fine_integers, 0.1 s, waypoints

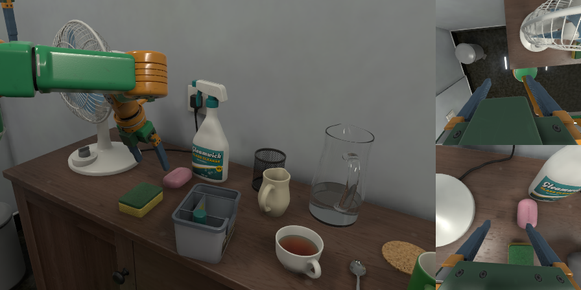R 448 -136 866, 42 0 -91, 2 -100 1, 80. L 347 253 1134, 0 0 -100, 0 -100 0, 80. Camera -152 -668 1274, 80 45 -41, 50 -86 4
44780,-13585,86577,30642,332,6686,8000,34663,25330,113428,31407,32,-30,8000

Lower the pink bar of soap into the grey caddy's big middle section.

44853,-14701,86577,30624,376,6597,8000,34645,25278,113446,31412,40,-8,8000
